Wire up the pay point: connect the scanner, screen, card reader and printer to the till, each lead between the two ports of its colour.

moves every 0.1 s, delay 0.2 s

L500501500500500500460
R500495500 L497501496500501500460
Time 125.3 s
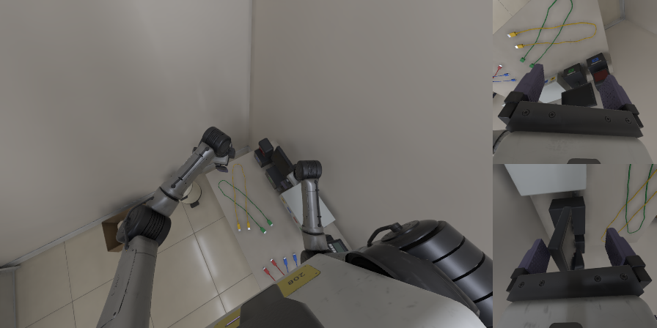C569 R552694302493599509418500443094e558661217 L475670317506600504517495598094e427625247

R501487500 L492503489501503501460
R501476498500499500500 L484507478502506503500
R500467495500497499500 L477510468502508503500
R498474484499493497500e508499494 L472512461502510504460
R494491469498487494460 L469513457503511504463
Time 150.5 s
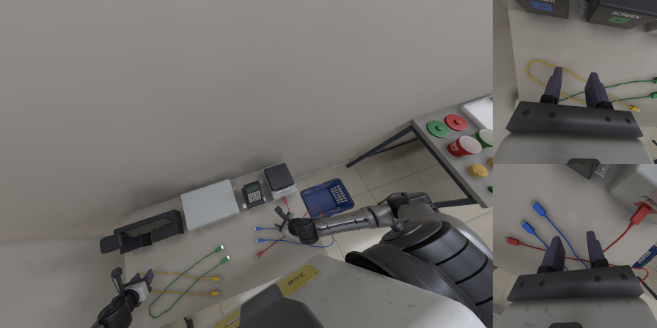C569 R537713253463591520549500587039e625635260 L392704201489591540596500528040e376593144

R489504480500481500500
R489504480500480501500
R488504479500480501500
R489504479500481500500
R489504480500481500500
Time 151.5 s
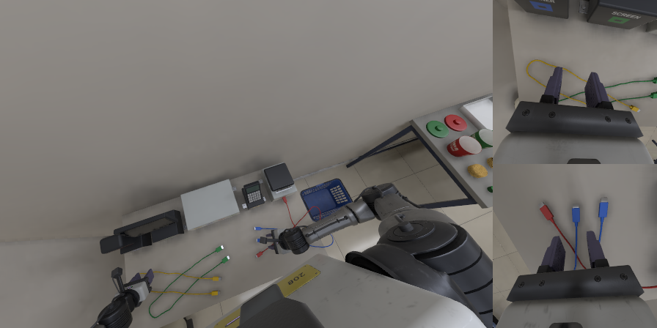C569 R525718232458590491480500598039e612642268 L392705201489591540596500528040e376593145

R491504482500482500500
R493503486500486500500
R494502490500490500500
R497501494500495500500
R499500498500498500500
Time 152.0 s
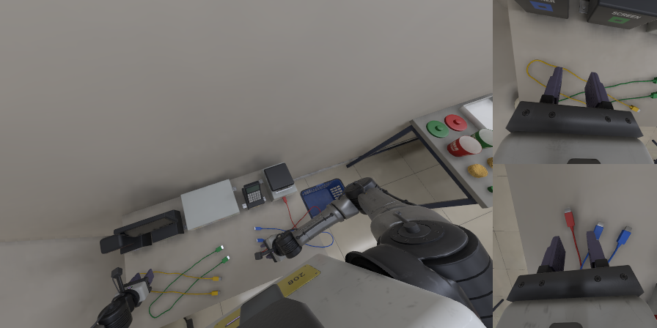C569 R520720222462590479450500587039e600646274 L392704201489591540596500528040e376593144

hold
hold
hold
R495507497
R491514493
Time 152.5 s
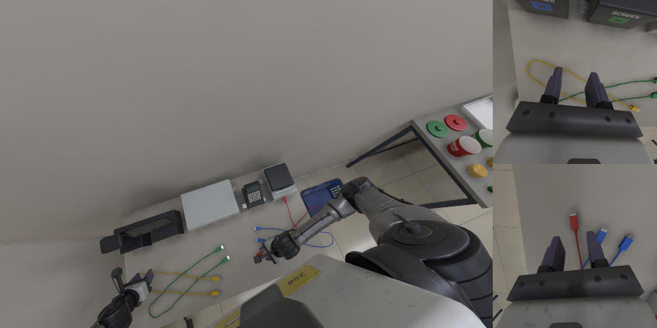C569 R519720221463590477446500584039e598647274 L392704201489591540596500528040e376593145

R488521490
R490525492499500500500
R494522496
R498516499
R500508500
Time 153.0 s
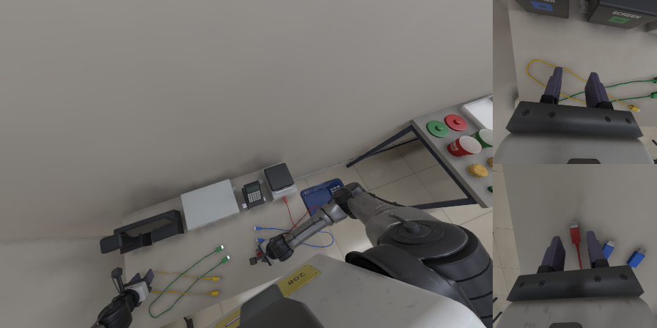C569 R515729217463590476446500584039e593651270 L392704201489591540596500528040e376593145

hold
R500501499
R500501499500500501461
hold
R500501500500500500500
hold
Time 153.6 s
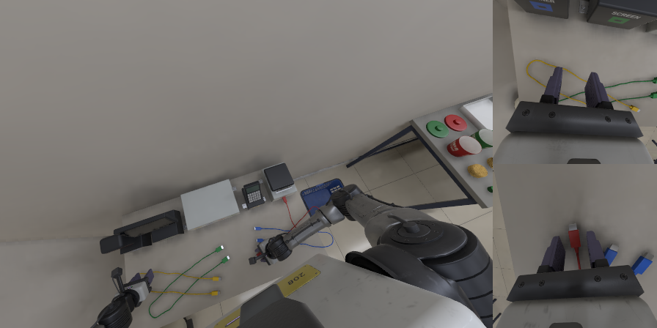C569 R515732217463590476446500584039e591652269 L392705201489591541596500528040e376593144

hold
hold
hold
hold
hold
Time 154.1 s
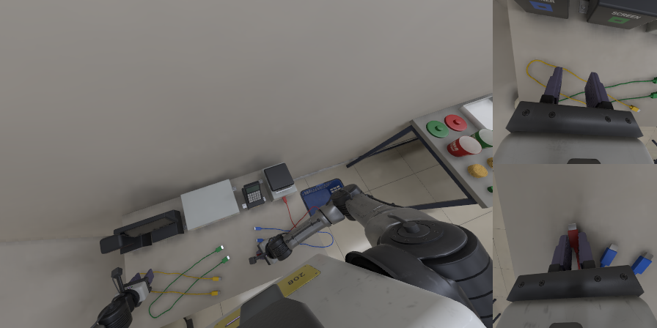C569 R515732217463590476446500584015e591652269 L392705201489591541596500528040e376593144

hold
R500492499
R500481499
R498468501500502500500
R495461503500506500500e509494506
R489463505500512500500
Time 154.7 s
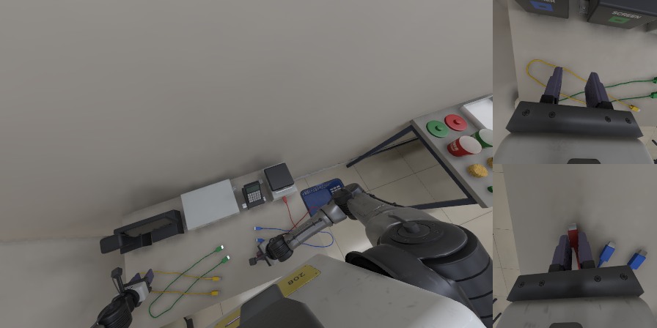C569 R515727217463590476446500584015e593651269 L392704201489591540596500528040e376593145

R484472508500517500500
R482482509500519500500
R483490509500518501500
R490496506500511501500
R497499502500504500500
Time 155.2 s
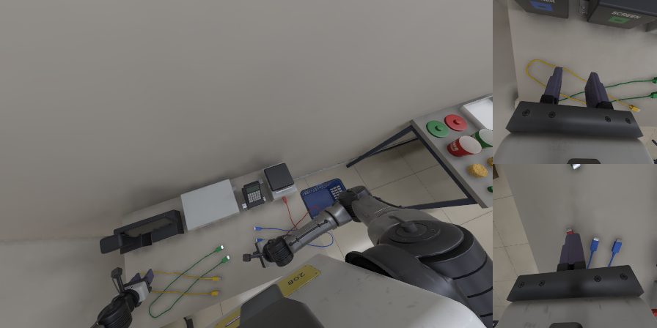C569 R509713220459590485466500594000e596651267 L392704201489591540596500528040e376593144

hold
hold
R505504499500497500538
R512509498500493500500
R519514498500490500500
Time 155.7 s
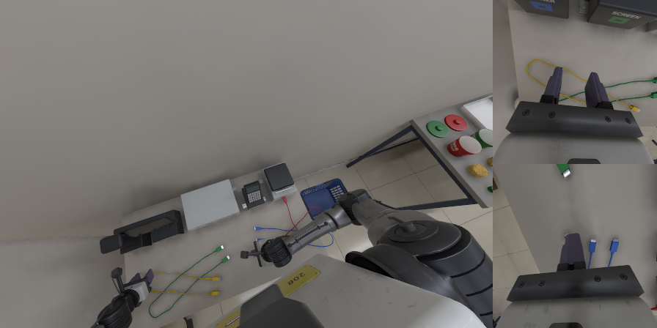C569 R507712222457590489475500597000e596652265 L392704201489591540596500528040e376593145

R521517498500488500500
R518515498500489500500
R513511498500492500500
R507505499500496500500
R503502499
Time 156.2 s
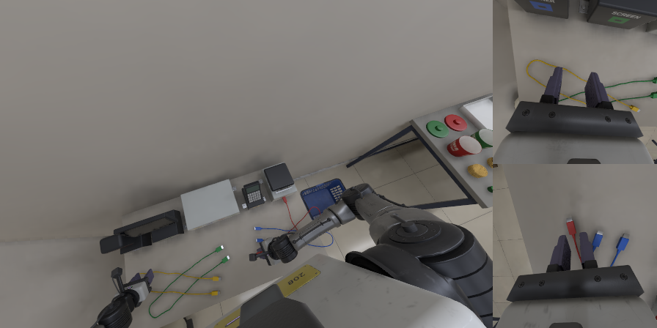C569 R515719221460590482458500591024e599649269 L392704201489591540596500528040e376593144

hold
hold
hold
R496507497500498499500
R492515494500497499500
R490522492500497500500
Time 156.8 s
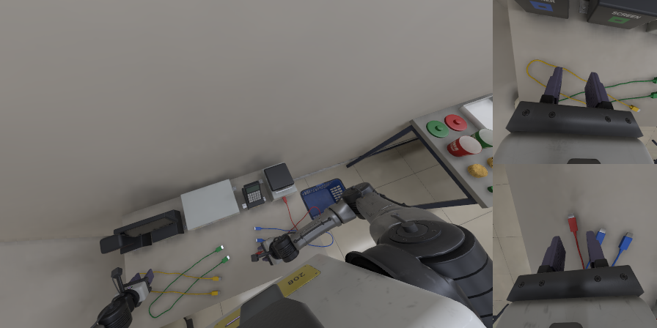C569 R517720220460590481457500590038e600648270 L392704201489591540596500528040e376593144

R492525493500497500500
R496523496
R498516499500499500500
R500508500
R501502500
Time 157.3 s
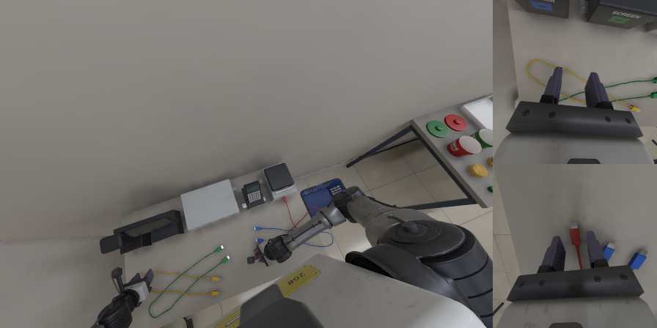C569 R513730217462590479452500588038e592652267 L392704201489591540596500528040e376593145

hold
R501501500500500500462
hold
hold
hold
hold
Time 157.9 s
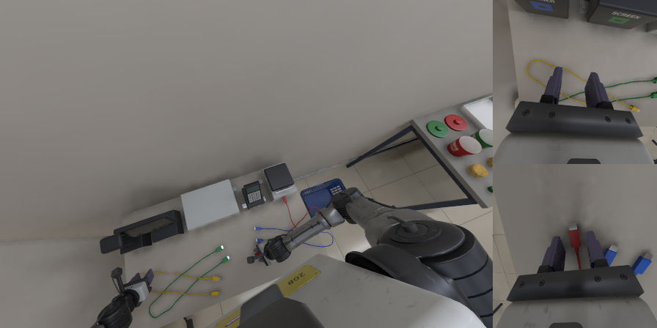C569 R513732217462590479452500588038e592653266 L392704201489591540596500528040e376593144

hold
hold
hold
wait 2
R499492500
R499482500
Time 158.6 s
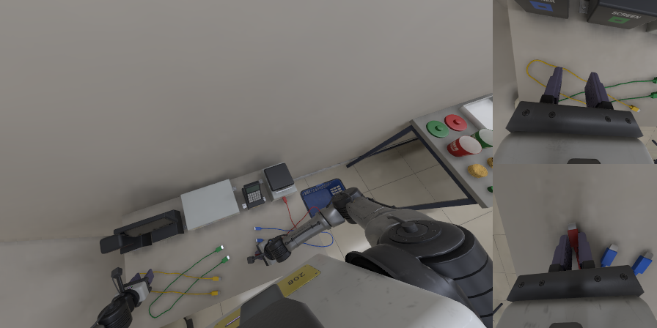C569 R513732217462590479452500588015e592653266 L392704201489591540596500528040e376593144

R498469501500502500500e506494508
R496462503500505500500
R490464506500511500500
R485471508500516500500
R483481508500519500500
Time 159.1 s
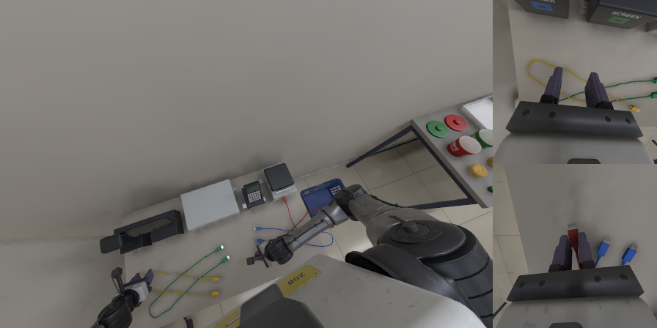C569 R512721218461590480455500589015e594651269 L392704201489591541596500528040e376593144

R482489509500519500500
R482494510501519501500
R482497510501520501500
R483498510500520500500
R483499509500519500500e491508482
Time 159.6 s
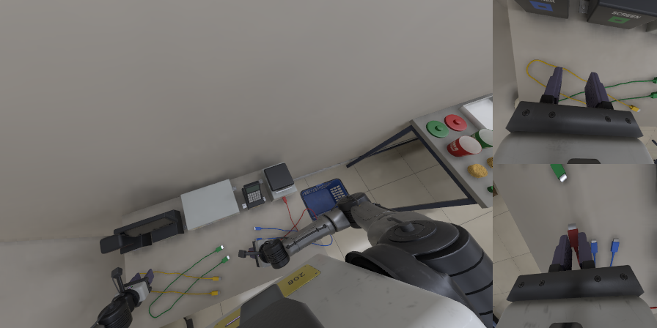C569 R504711222457590493485500599015e595653261 L392705201489591540596500528040e376593145

R483499510501519500500e489508482
R484500510501520500500e489508480
R484500510500520500500
R483499510500519501500
R483499510500519500500
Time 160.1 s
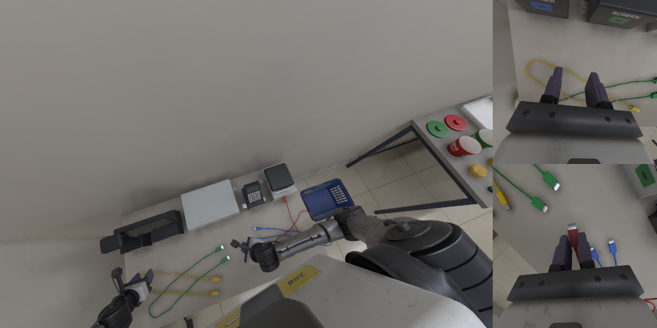C569 R496711227457590508517499599015e591657250 L392705201489591540596500528040e376593145

R484500509500519500500
R484500509501520500500
R484499509501520500500
R484499509500519500500
R484500510500519501500e479504484
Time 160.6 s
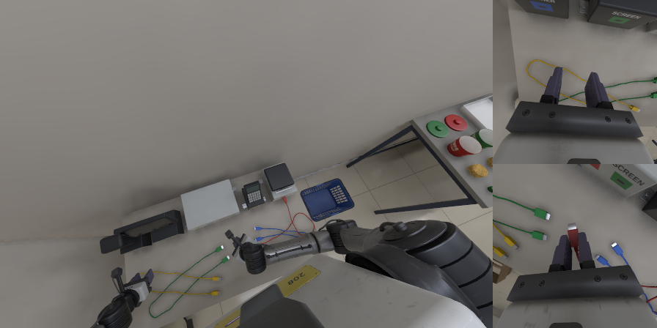C569 R487711232462590522550500586015e583661239 L392704201489591540596500528040e376593145

R485500510501519501500e478503485
R485499509501519500500e476502484
R484499508500519500500
R484502509500520500500
R485508511500519500500
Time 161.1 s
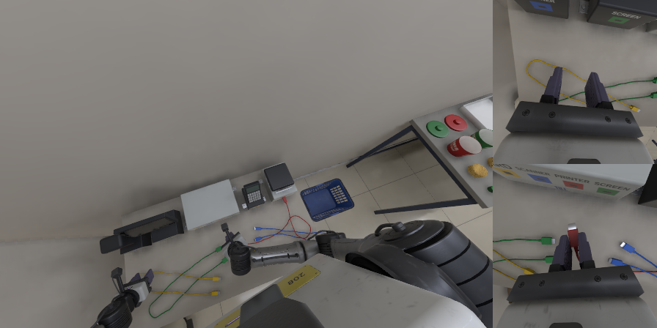C569 R478711238473589536579499561015e571663230 L392704201489591540596500528040e376593144

R485514512500517500500
R488523514500511500500
R492528513500505500500
R496522513
R496510513
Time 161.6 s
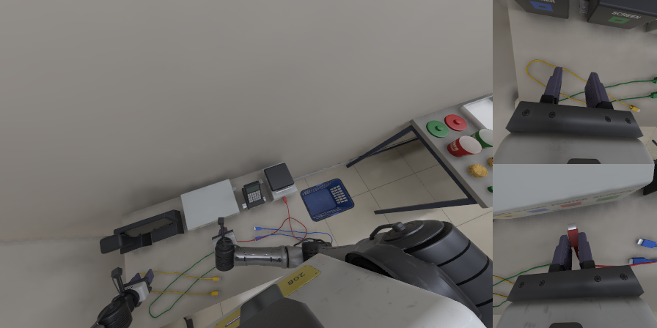C569 R470716244485589542594499534015e558662224 L392704201488591540596500528040e376593145

R497503509
Re499500506
hold
hold
hold
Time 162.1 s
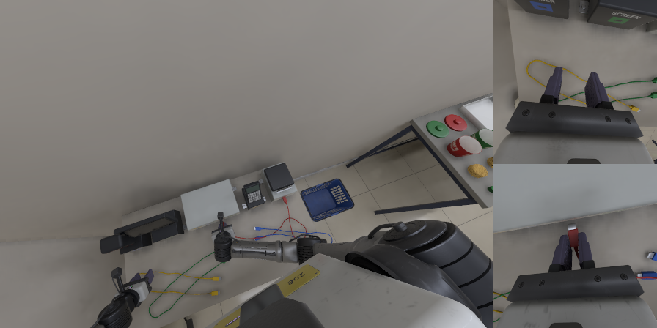C569 R469723249486589542595499533015e555662227 L392704201489591540596500528040e376593144

hold
R499499504
R498499509501500501500
R496499512
R496499513502500501500
R494499516
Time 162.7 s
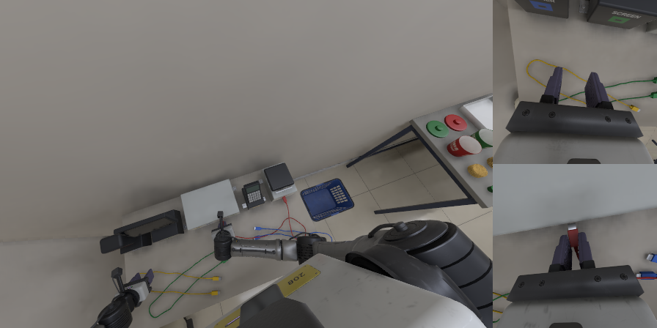C569 R468722250485589543594500533015e554662228 L392705201489591540596500528040e376593145

R493499520503500501500
hold
R494498518
hold
hold
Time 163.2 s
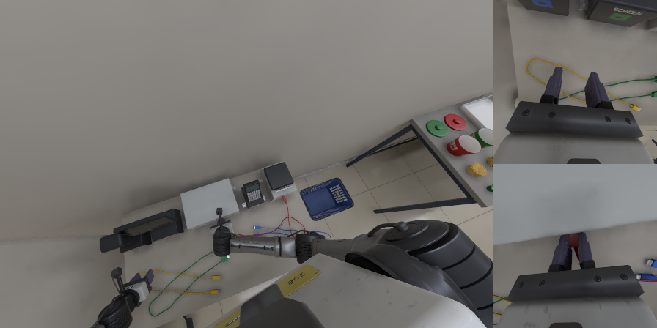C569 R467723253485589543594500533015e553662230 L392705201489591540596500528040e376593145

R497498510
R498499505502501501500
R500499501501501500500
R501499498500500500500
R501499497
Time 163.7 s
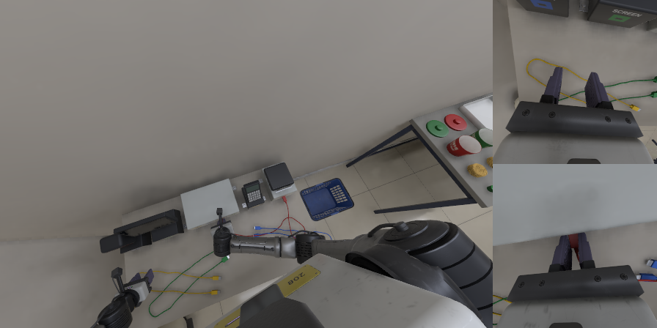C569 R467723253485589543594500533015e553662230 L392704201489591540596500528040e376593145

hold
hold
R501499498499500499521
R500499499
R500499500500501500500
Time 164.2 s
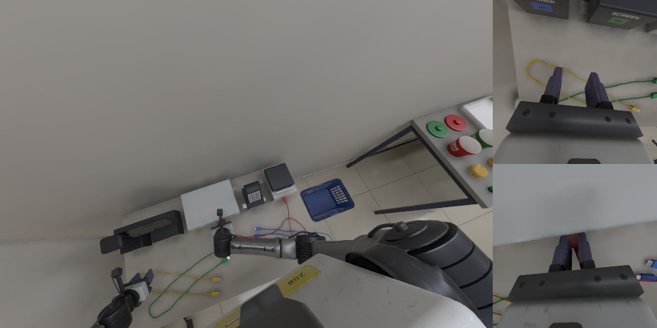C569 R467723252485589543594500533015e554662229 L392704201489591541596500528040e376593144

hold
hold
hold
hold
hold
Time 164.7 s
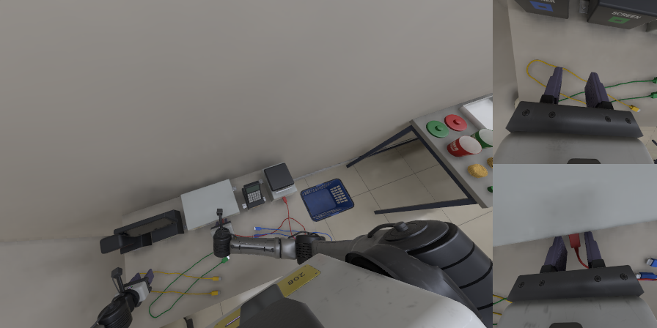C569 R467722252486589543595500532036e553662229 L392705201489591540596500528040e376593145

R502493497
R503484493500499500488
R508475488500497500500e514501497
R513471487500494500500e521502499
R520478491500489500500e530502505
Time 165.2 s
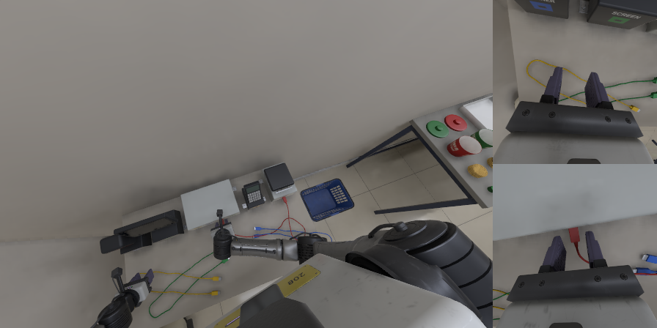C569 R468719251485589543594500533036e555662228 L392705201489591540596500528040e376593145

R525490494500484500500
R528500497500481499500
R528505499500481499500
R527506501500481500500
R527507501500481500500
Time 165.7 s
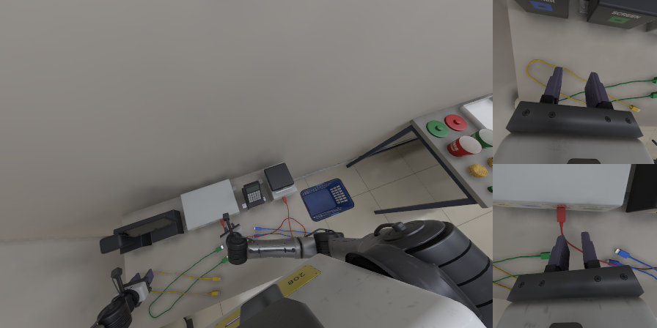C569 R480711247476589538583499556024e571663231 L392704201489591540596500528040e376593144

R528507500500481500500
R528506500499481500500e533489528
R527506500499481500500e531487529
R527506501500481500500e528486527
R527506499500481500500e527485525
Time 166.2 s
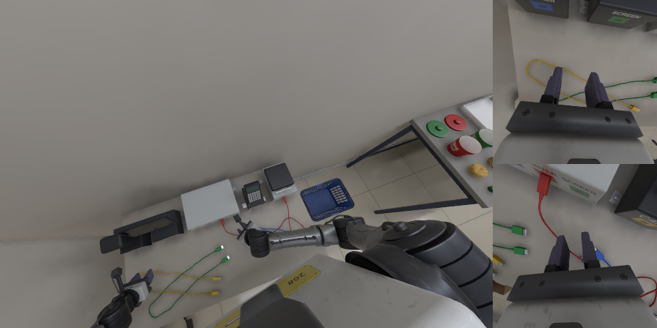C569 R495714247464590526559500581024e589659244 L392704201489591540596500528040e376593145

R528507499500481500500e525484525
R528506500500481500500e523483526
R528506499500481500500
R527506499499482500500
R526506499499483500500
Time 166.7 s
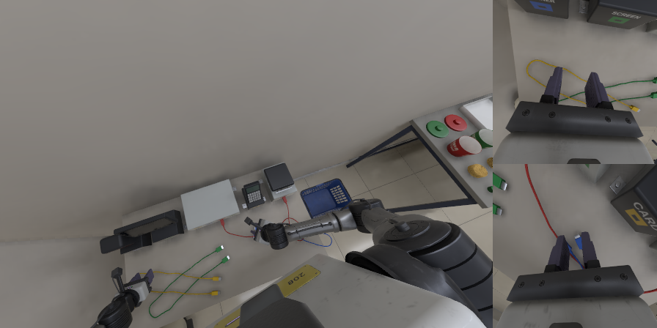C569 R509717246457590513528500596024e603651257 L392705201489591541596500528040e376593145

R520505500500486500500
R514503500500490500500
R507502500500495500500
hold
hold
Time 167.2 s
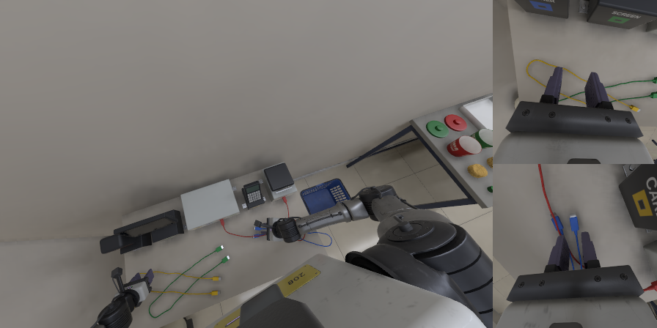C569 R520720246455589502503500600024e610643267 L392705201489591540596500528040e376593145

hold
hold
R494506500500500500503
R488514500
R484522500
R486525500
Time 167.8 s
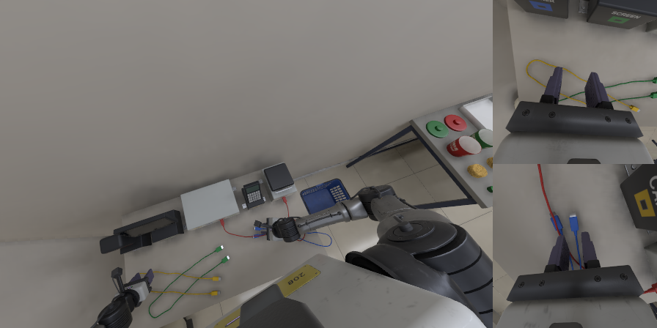C569 R518722246455590501503500600024e610644267 L392705201489591540596500528040e376593145

R492522501
R498516501
R501509500
hold
hold
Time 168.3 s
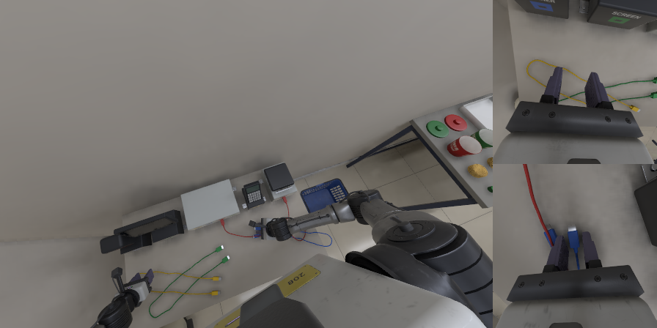C569 R514732247455590502503500600027e602649264 L392705201489591540596500528040e376593145

R500501500500500500473
hold
hold
hold
hold
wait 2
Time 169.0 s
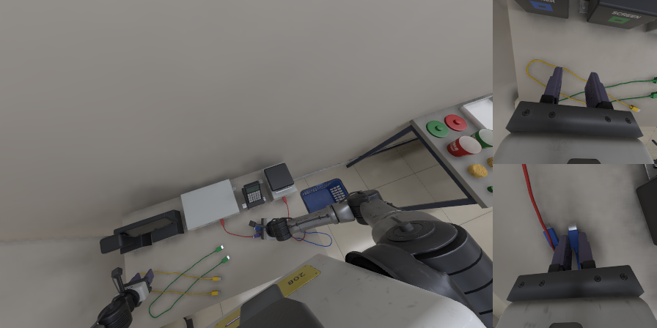C569 R514732246455590501503500600015e602649264 L392705201489591540596500528040e376593145

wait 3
R499491500
R499481500500501500500
R497468500500502500500e508493508
R494460500500504500500
R483460498500509500500
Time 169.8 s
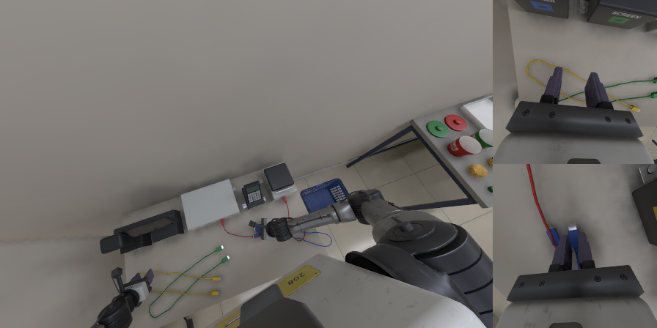C569 R514730246455589502503500600015e604648265 L392705201489591540596500528040e376593145

R473468495500515500500
R466481494500519500500
R465491494500521500500
R465497495500521500500
R465499494501520500500e466518469
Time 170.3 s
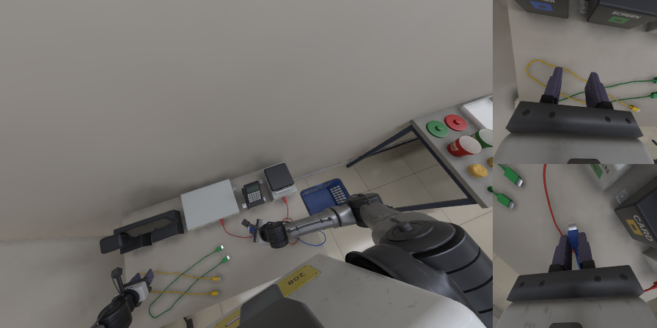C569 R504711245457590510523500597015e601651260 L392704201489591540596500528040e376593145

R466500494501520500500e464516470
R466499495500520501500
R466499494500520501500
R466499494501520500500
R466500494500520500500
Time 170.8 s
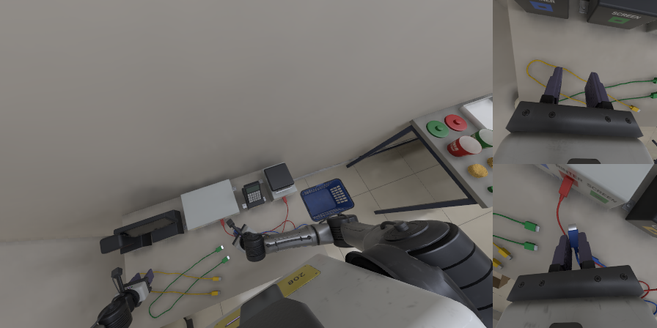C569 R486711242463589525557500582015e583660244 L392704201489591540596500528040e376593145

R467499494500520500500
R467499494500520500500e456500475
R467500493500520500500e455497478
R467506496501520500500e454494481
R469513498501518500500e456493492
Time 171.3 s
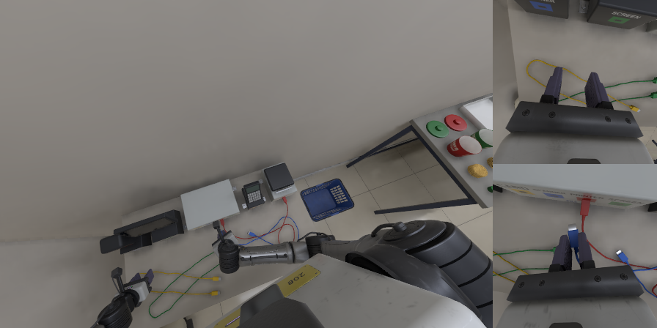C569 R468711239475589537583500556015e561663228 L392704201489591540596500528040e376593145

R478523503500511501500e467495512
R489528509e479498526
R496523514e488499524
R496513514499500500500e492499519
R496504508e495499512
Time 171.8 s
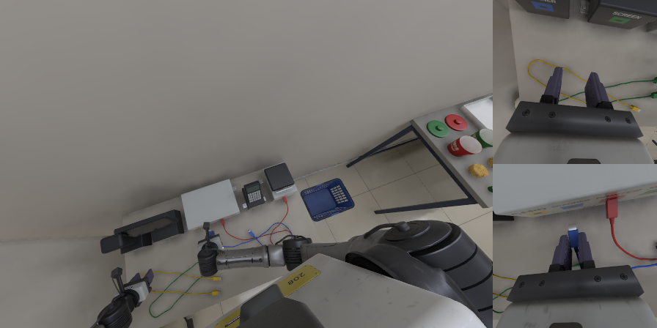C569 R455719239485589543594500534015e541660228 L392704201488591540596500528040e376593145

R499501504
hold
hold
hold
R500500501
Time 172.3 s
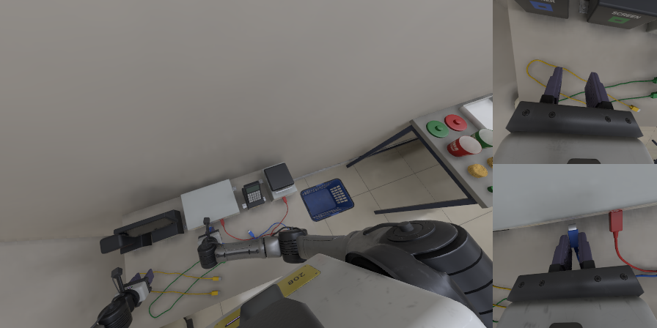C569 R454723243485589543594500534015e539660234 L392705201489591540596500528040e376593145

R501500502
hold
hold
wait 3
R499500504
R497499508501500500500
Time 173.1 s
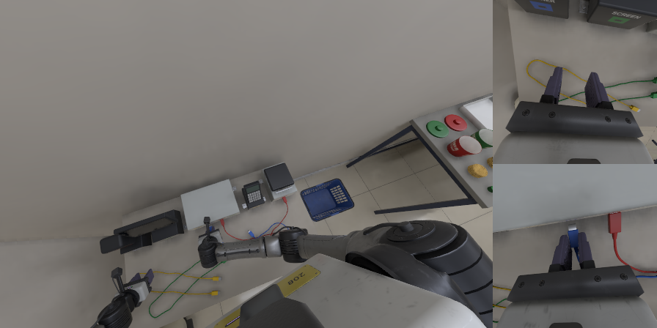C569 R454723244485589543594500534015e540660234 L392704201489591540596500528040e376593145

R496499512
R495499513502500500500
R494499516503500501500
R493499519
R493499519
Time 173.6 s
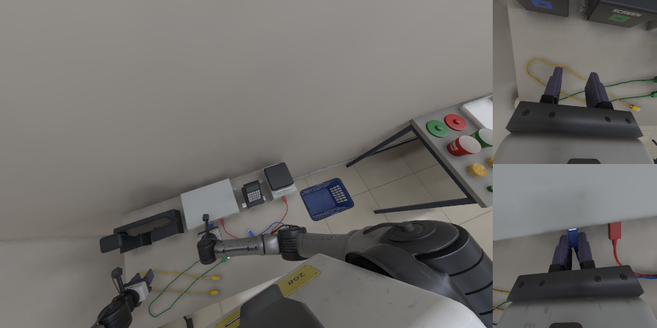C569 R453722247485589543594499534015e538660236 L392704201489591540596500528040e376593145

hold
hold
hold
R497499510
R498499506502500501500
R500499501501500501500
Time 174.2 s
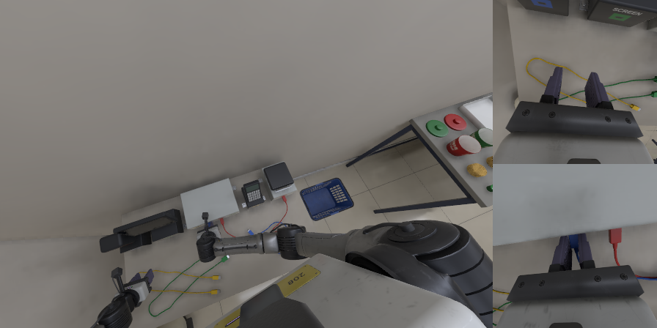C569 R453722248485589543594500534015e538659236 L392705201489591540596500528040e376593145

R501499498500500500500
R501499497
hold
hold
R501500498500500500521
R500500500
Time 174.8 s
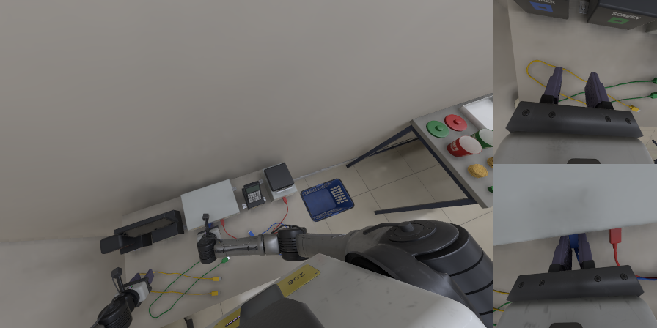C569 R453723247485589543594500534015e538660235 L392704201489591541596500528040e376593144

hold
hold
hold
hold
hold
hold
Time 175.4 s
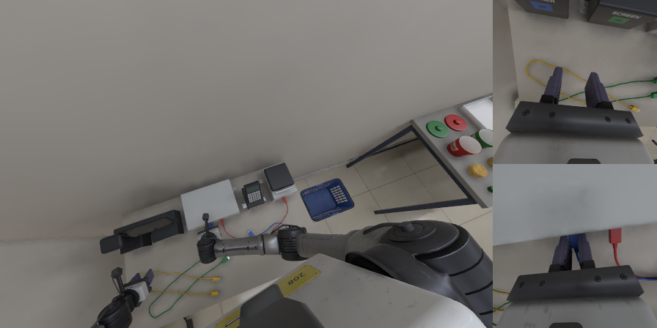C569 R453722247485589543594500534015e538660235 L392704201489591540596500528040e376593145

hold
hold
R502492497 L508502501500504500500
R504482493 L517503501500509500500
R509472489e514504498 L528506502500513500500
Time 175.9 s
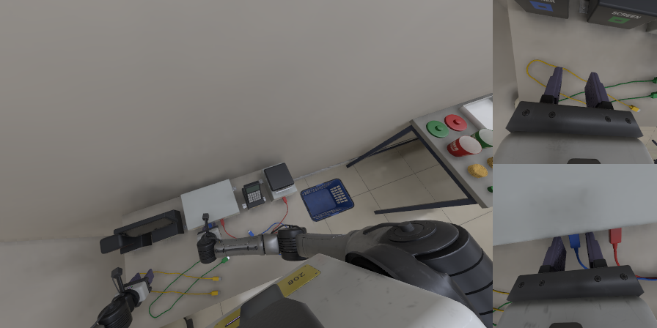C569 R453722247485589543594500534036e538660235 L392704201489591540596500528040e376593145

R517467488e521505498 L534507503500517500500
R532472494e534506500 L539508504500519500500
R546483500e546506503 L540508503500519500500
R554491505499501499500e553505506 L541509503500520500500
R556494507e554502507 L540508504500520500500
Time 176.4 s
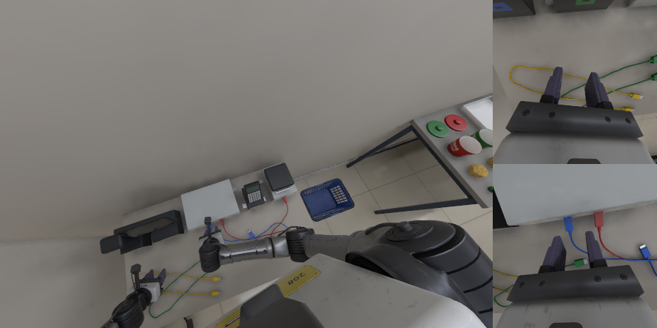C569 R458710243484589543594500534036e548662234 L404707202497591542600500507040e377599147

R556495508e555498508 L539508503500519500500
R556495508e555494508 L539508502500519499500
R556495508e555491509 L539509503500520499500
R555495507e554488509 L539508503500520500500
R555496508e553484509 L539508503500519500500
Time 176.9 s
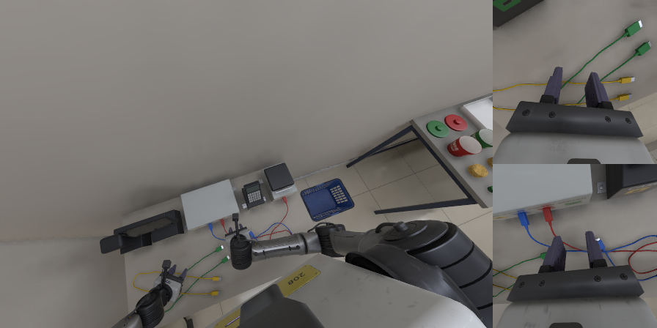C569 R489705246485590542594500533036e576662238 L427712204513591540595500468040e378608153

R555496507499500500500e553480510 L539508501500519500500
R555495507e552476511 L539509502500520500500
R555494508e551473512 L539509502500520500500
R555495508500501499500e549469513 L538508502500519500500
R555495507e547465514 L535507502500517500500
